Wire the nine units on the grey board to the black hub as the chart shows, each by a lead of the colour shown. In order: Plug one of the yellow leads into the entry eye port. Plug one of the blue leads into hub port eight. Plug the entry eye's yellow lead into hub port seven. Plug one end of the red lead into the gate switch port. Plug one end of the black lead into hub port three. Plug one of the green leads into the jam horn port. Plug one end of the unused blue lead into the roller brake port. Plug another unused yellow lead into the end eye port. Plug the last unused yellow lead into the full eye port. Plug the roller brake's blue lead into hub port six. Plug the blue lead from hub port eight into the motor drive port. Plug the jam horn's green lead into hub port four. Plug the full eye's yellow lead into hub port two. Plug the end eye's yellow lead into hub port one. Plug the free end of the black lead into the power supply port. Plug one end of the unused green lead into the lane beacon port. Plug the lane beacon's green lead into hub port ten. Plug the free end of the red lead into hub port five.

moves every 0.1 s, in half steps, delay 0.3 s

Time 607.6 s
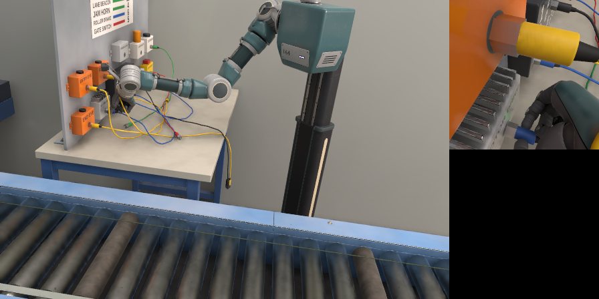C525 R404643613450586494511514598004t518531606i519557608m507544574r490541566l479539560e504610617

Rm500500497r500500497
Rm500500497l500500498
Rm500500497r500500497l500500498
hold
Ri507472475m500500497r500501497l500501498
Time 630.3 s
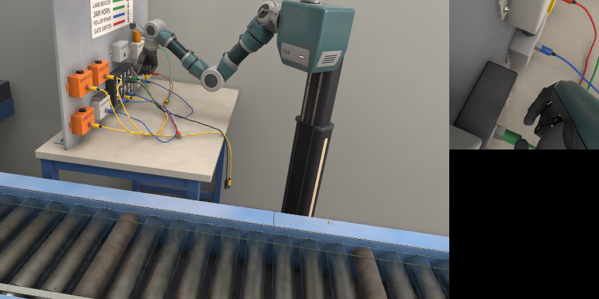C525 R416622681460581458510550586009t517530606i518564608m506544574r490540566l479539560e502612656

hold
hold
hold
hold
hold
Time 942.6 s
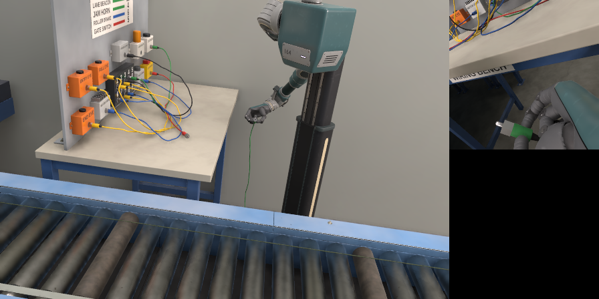C525 R552676698489547412401500512003t519534606i519557608m506545563r490543556l478542551e602597687

hold
hold
hold
hold
hold
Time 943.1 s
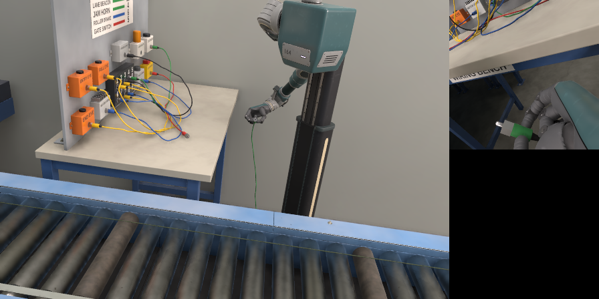C525 R552676698489547412401500512003t519534606i519557608m506545563r490543556l478542551e602597687

hold
hold
hold
hold
hold
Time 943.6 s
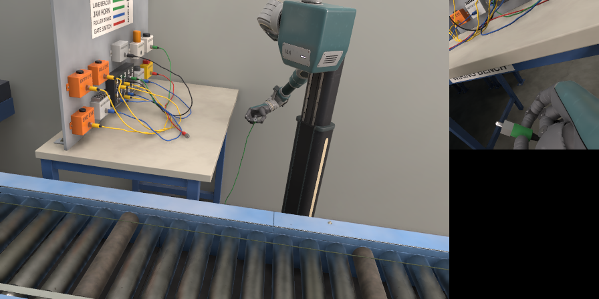C525 R552676698489547412401500512003t519534606i519557608m506545563r490543556l478542551e602597687

hold
hold
hold
hold
hold
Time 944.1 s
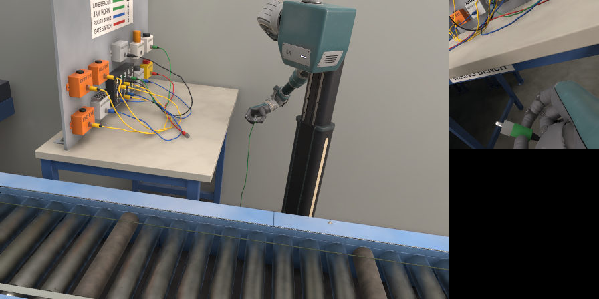C525 R552676698489547412401500512003t519534606i519557608m506545563r490543556l478542551e602597687

R493474500498496503500
R483446502495492506500
R475418506493490510500
R468404506492488511500
R464398508492490511500
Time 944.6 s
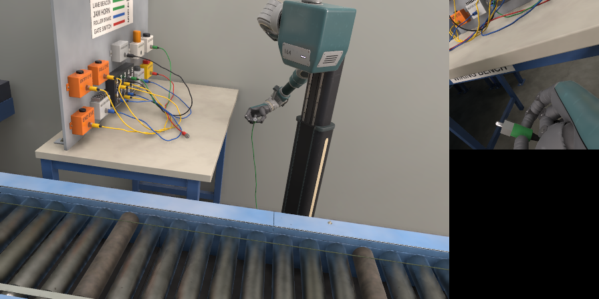C525 R552672699490546412401498510003t519534606i519557608m506545563r490543556l478542551e603595688

R461398508491492508500t502519489i503482489e511482506
R460398507492494507500t503522486i504480486e510496493
R456398504494498505500t504524483i505477483e508506486
R455400503493502502500t504527481i506475481e505514481
R452402504496506499500t504529478i507474478e502516481
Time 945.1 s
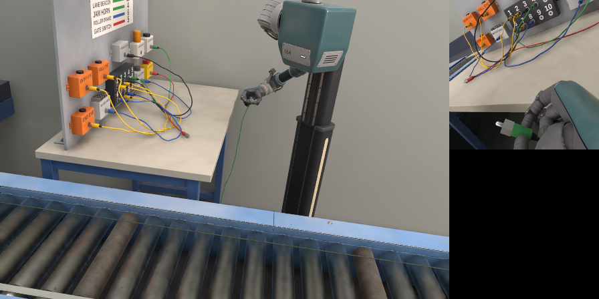C525 R543647701495539408400491502003t519534607i519557608m506545563r490543556l478542551e608589689

R449404504496510495500t503530477i507473476e503506490
R445406506498516493500e505498496
R443408509498520489500t503529478e508488503
R442410511500524487500e504490505
R439412517502526484500e494504505
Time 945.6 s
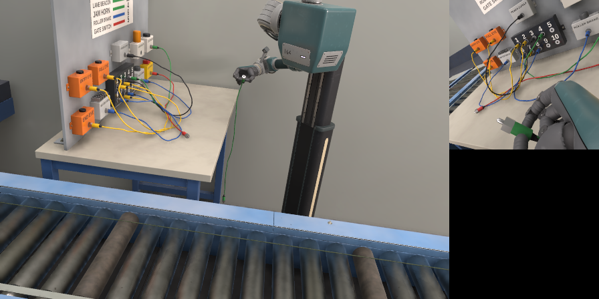C525 R531621703491536407401491506002t520535606i518557608m506545563r490543556l478542551e610590685

R439418521505530481500e481520505
R441424525506532479500e472524511
R442430526506532479500e464522518
R445436529506532479500e461518525
R449442531506532479500e459508534
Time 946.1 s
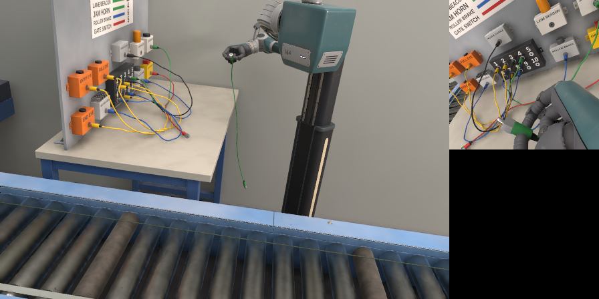C525 R515599708475540412404505529001t520535606i518557608m506545563r490543556l478542551e607592687

R450448532506532479500e457502540
R449450531506532479500e452500544
R444456528507532478500e442500546
R441464525509532479500e434498547
R435474519509532479500e428500545
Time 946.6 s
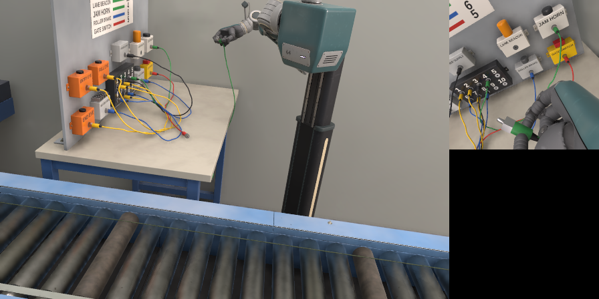C525 R501584717461551423418519555001t520535606i518557608m506545563r490543556l478542551e597593696

R431484515509532479500t502527480i507472477e421504541
R428498508509532479500e422500536
R430510502509532479500t502528478i507471475e439488534
R434522495511530478500t502527480i507472477
R437530487511530478500
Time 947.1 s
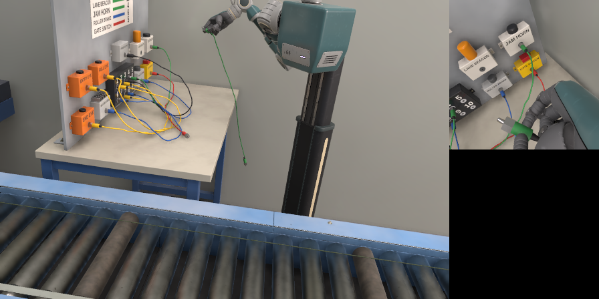C525 R484577724452563440442528576002t520535606i518557608m506545563r490543555l478542551e578593707

R438538483511530478500t502525483i507474480e441496518
R439542481510532480500t502527480i507472477e430502512
R439544481512532481500t502525482i507474479e431492515
R439544481513530480500t502527480i507472476e433476522
R439542484513530480500e425468523
